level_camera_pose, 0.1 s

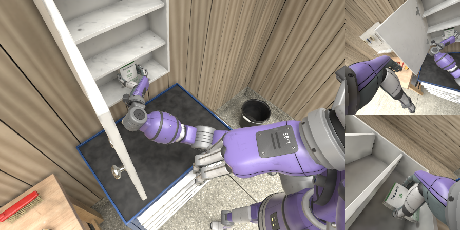R -177 582 609, -65 -1 76, 76 0 65, 67, tips 16 6 125, 21 88 125, 4 88 125, -12 88 122. L 106 330 122, 0 100 0, 100 0 -8, 96, tips 15 12 123, 21 -106 124, 4 -106 125, -13 -107 122. Camera 1909, 0 82 57, 100 0 0
R456645402435499576576500565067t500500500i500500500m500500500r500500500 L526582280500600500600500492096t500500500i500500500m500500500r500500500

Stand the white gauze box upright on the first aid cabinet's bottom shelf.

R456646403435500576576500565052t499511500i499496501m500497500r500498500 L526582281
